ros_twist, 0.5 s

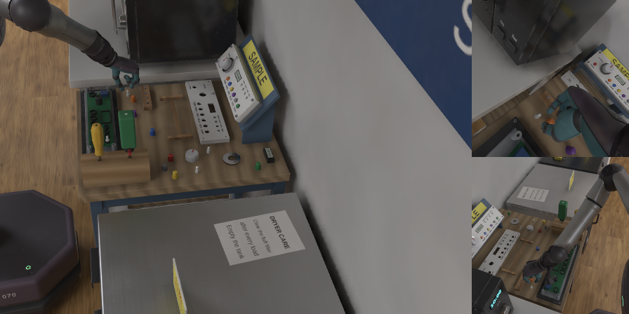R 506 -19 49, 0 0 -100, 97 26 0, 9, tips 15 30 124, 15 63 125, 6 44 75, -10 40 66, -22 39 59. Base. Camera 345 -1742 1209, 24 72 -65, 96 -27 5

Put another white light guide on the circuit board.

twist: {linear: {x: 0.003, y: 0.007, z: -0.008}, angular: {x: 0.00, y: 0.00, z: 0.01}}
gripper: {position: 0.009}
thumb: {thumb_x: 0.000, thumb_y: 0.000, thumb_z: 0.000}
index: {index_x: 0.000, index_y: 0.000, index_z: 0.000}
middle: {middle_x: 0.000, middle_y: 0.000, middle_z: 0.000}
ring: {ring_x: 0.000, ring_y: 0.000, ring_z: 0.000}
little: {little_x: 0.000, little_y: 0.000, little_z: 0.000}
cmd_vel: {linear: {x: 0.000, y: 0.000}, angular: {z: 0.000}}
